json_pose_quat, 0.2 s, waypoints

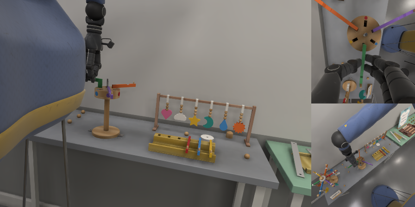R 659 80 240, -6 3 -100, -100 -3 6, 1, tips 0 -13 176, 15 11 177, -15 10 177. Base. Camera -210 -390 404, 94 20 -26, 23 -97 9
{"arm": {"position": [0.659, 0.080, 0.240], "rotation": [0.012, 0.716, -0.697, -0.032], "gripper": 0.001, "thumb": [0.000, -0.013, 0.176], "index": [0.015, 0.011, 0.177], "middle": [-0.015, 0.010, 0.177]}, "base": [0.000, 0.000, 0.000]}

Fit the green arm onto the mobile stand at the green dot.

{"arm": {"position": [0.659, 0.079, 0.229], "rotation": [0.009, 0.718, -0.695, -0.034], "gripper": 0.000, "thumb": [0.000, 0.015, 0.159], "index": [0.015, -0.012, 0.166], "middle": [-0.015, -0.012, 0.167]}}
